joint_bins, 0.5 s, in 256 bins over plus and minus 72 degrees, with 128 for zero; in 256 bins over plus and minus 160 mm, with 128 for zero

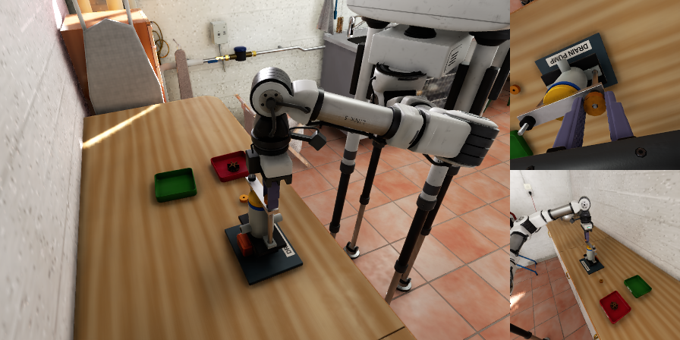R joints -46 103 74 92 76 105 163, 757 -10 1138, 0 0 -100, 54 84 0, 25. Torso joints 688. Base. Camera 1114 306 1561, -57 -57 -60, -70 72 -2

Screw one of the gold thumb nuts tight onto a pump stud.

127 130 130 128 126 126 114 92 127 128 128 128
